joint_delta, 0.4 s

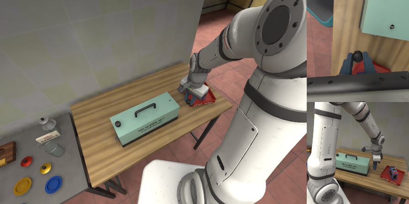R joints -8 10 129 -1 41 -136, 440 48 869, 2 -1 -100, 59 80 1, 22. Torso joints 387. Base. Head 8 53. Camera -3 160 1410, 60 9 -79, 14 -99 0

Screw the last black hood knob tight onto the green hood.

R395479456507568253478 B500500500 E499500
